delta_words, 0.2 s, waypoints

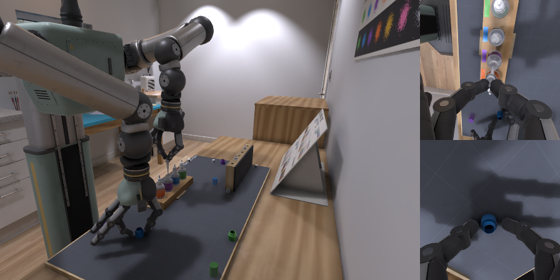R -176 400 520, -4 100 -1, -89 -4 -45, 28, tips 0 -24 145, 23 103 129, 0 22 146, -23 102 130. L -131 272 719, -10 99 3, 92 11 -38, 0, tips 0 9 145, 23 -90 139, 0 -8 147, -23 -83 142. Base. Camera 440, 1 29 96, 100 -2 0

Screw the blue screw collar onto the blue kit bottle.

R right 1 down 3 tipaway 0 open 1t500500500i500500501m500500500r500500500 L down 21 tipnear 1 tipright 2t500494497i500498500m500508496r500500500 B500500500
